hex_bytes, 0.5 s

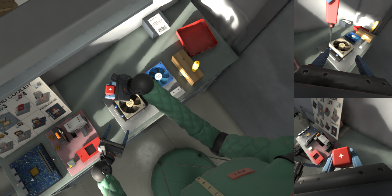R -167 1076 282, -74 67 4, 5 0 100, 42. L -132 1186 117, 28 38 88, 95 0 -30, 81. Base. Camera 2135, 0 97 23, 100 0 0

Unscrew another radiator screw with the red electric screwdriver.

7CD7FF837800800800B6B800800800800800800438800800800
